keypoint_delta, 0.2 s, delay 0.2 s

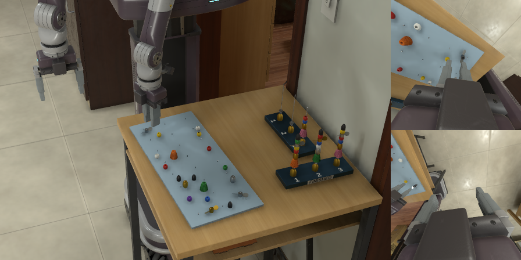R -355 912 1382, 0 100 0, -94 0 -34, 94. L -122 1076 1478, 1 100 0, -67 1 74, 23. Camera 1937, 0 60 80, 100 -1 0

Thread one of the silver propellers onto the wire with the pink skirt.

R500500500500500500500500500 L482504507498500502498500502
